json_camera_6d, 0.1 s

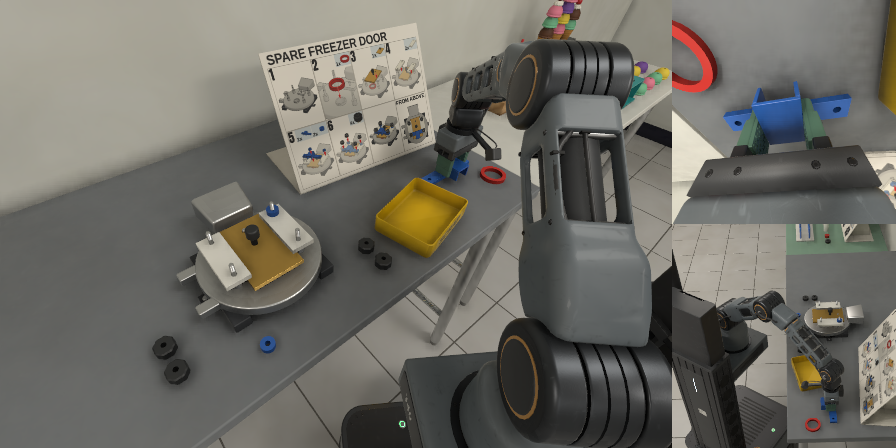R 277 -143 849, -2 70 72, -78 44 -44, 41. Base. Camera 529, 2 -70 -71
{"arm": {"position": [0.277, -0.143, 0.849], "rotation": [0.623, 0.567, -0.539, -0.782, 0.438, -0.443], "gripper": 0.041}, "base": [0.000, 0.000, 0.000]}

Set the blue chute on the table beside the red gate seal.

{"arm": {"position": [0.277, -0.143, 0.849], "rotation": [0.623, 0.567, -0.539, -0.782, 0.437, -0.444], "gripper": 0.052}, "base": [0.000, 0.000, 0.000]}
